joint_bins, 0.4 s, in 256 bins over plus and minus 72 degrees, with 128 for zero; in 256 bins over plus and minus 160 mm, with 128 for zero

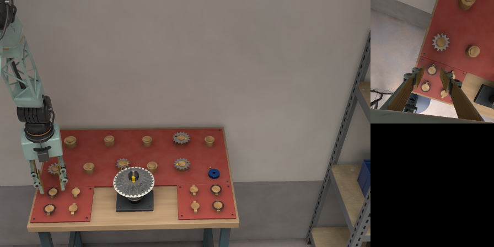R joints 4 42 123 -1 16 -16, 662 -48 52, 0 0 -100, 21 -98 0, 57. Torso joints 156. Base. Camera -513 -428 1343, 76 -5 -65, -4 -100 3

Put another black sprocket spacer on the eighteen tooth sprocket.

128 129 128 128 127 128 83 128 128 128 128
